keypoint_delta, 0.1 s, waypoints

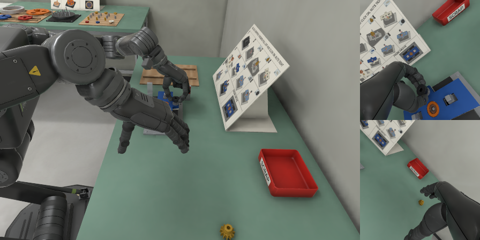R -43 332 341, 0 100 0, 97 0 24, 96, tips 15 -12 123, 21 106 124, 4 106 125, -13 107 122, -28 104 102. L 3 463 715, 0 100 0, -100 0 -1, 19, tips 15 -30 124, 25 -64 125, 6 -64 125, -10 -40 63, -21 -39 57. Base. Camera 557, 3 62 79, 100 -4 0

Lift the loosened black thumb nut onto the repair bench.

R500500501500500499500500499 L500496499515500497486500505t502478492i498509497m499511495r500500498l501499497 B500500500
